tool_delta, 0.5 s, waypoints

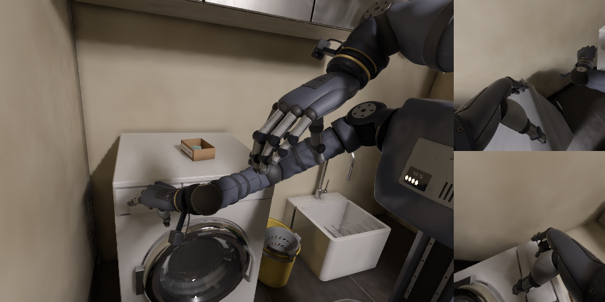R -180 409 571, -33 80 49, -90 -43 10, 71, tips 15 -12 123, 15 105 124, 7 43 74, -10 40 66, -21 39 59. L 110 128 349, 0 100 0, 94 0 34, 96, tips 15 12 123, 21 -106 124, 4 -106 125, -13 -107 122, -28 -104 102. Camera 1230, 3 34 94, 100 -9 0

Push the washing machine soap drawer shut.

done
